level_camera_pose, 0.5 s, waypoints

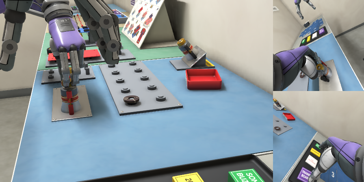R -95 92 381, 0 100 0, 97 0 22, 96, tips 15 -12 123, 21 106 124, 4 106 125, -13 107 122. L -168 231 725, 0 100 1, -49 -1 87, 19, tips 17 -30 124, 24 -64 124, 6 -64 124, -10 -43 56. Base. Camera 302, -1 34 94, 100 4 0
R476523345500600500597500522096t500500500i500500500m500500500r500500500 L458558431500600501451499587019t500500500i500500500m500500500r500500500 B500500500

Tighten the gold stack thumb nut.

L459558431500600500550499587004t499477492i498508497m500510495r500501501
